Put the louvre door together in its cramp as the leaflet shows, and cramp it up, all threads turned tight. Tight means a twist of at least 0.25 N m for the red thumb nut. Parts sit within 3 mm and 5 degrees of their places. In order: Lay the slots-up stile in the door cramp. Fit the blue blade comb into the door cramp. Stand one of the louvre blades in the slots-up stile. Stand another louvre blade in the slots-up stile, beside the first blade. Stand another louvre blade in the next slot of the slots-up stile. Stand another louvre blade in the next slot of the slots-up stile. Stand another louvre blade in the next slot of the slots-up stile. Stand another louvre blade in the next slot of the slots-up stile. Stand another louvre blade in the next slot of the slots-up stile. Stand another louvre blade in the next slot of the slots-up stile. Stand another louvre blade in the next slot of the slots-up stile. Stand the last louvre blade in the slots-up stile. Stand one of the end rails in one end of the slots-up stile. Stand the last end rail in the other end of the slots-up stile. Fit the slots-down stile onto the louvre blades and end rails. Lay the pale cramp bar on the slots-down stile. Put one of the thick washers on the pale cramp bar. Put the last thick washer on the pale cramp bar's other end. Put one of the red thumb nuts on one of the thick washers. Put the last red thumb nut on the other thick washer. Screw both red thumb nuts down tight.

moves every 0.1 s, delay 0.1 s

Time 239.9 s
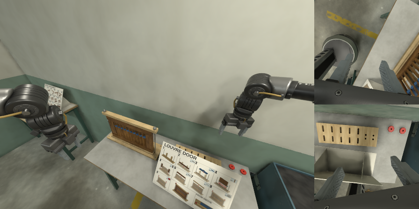C534 R600623345500600500599500486092e633539296 L401623322500600500525500597054e360535281

hold
R507511497500496500500
R513524495500491500500
R523541492500485500500
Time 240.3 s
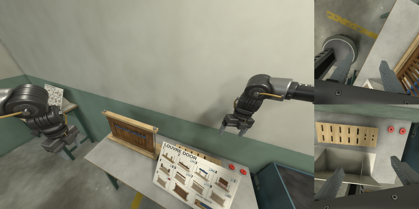C534 R602625344500600500599500489092e633539296 L401623322500600500525500597054e360535281

R528551490500482500500
R532558488500479500500
R533561488500478500500
R532562489501478500500e515539487
